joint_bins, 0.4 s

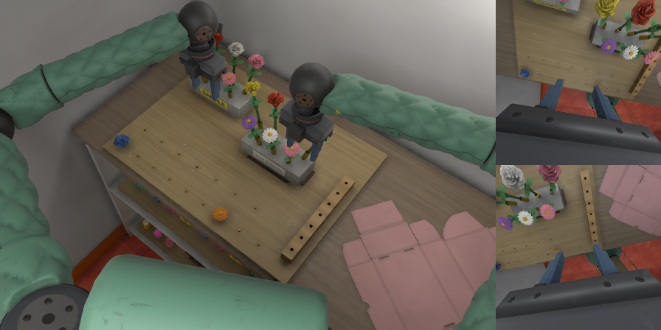R joints 91 29 -89 113 -89 92 -74, 662 18 1133, 0 -1 -100, -36 -93 1, 55. L joints 75 53 -68 106 84 -101 29, 770 298 1133, 0 0 -100, -36 -93 0, 55. Torso joints 777. Base. Camera 6 -60 2017, 54 17 -83, 31 -95 0

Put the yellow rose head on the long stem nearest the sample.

done
